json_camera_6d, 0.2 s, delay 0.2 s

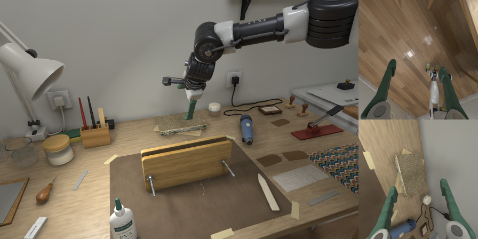R 24 -73 854, -16 34 93, -20 -93 30, 124. L -173 276 -107, 2 87 49, 48 -43 76, 124. Camera 517, -2 -87 -49
{"right": {"position": [0.024, -0.073, 0.854], "rotation": [-0.967, 0.140, -0.214, -0.202, -0.931, 0.305], "gripper": 0.124}, "left": {"position": [-0.173, 0.276, -0.107], "rotation": [-0.878, -0.219, 0.425, 0.478, -0.433, 0.764], "gripper": 0.124}}

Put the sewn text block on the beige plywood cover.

{"right": {"position": [0.024, -0.071, 0.854], "rotation": [-0.967, 0.141, -0.212, -0.203, -0.930, 0.306], "gripper": 0.124}, "left": {"position": [-0.173, 0.276, -0.107], "rotation": [-0.879, -0.219, 0.425, 0.477, -0.433, 0.764], "gripper": 0.124}}
